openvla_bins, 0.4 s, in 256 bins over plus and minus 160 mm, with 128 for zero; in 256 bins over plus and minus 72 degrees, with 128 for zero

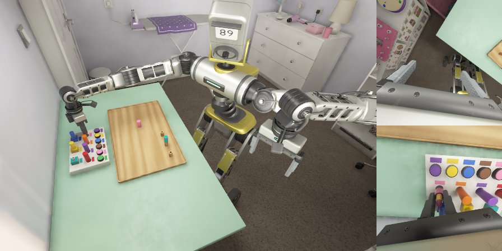R -526 21 1014, -3 74 67, 64 53 -56, 20. L 250 105 617, -3 74 67, -70 -49 51, 110. Base. Camera 781, 3 -74 -67

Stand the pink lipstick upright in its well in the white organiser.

129 133 132 128 128 128 0 128 128 128 128 128 128 255 128 128 128
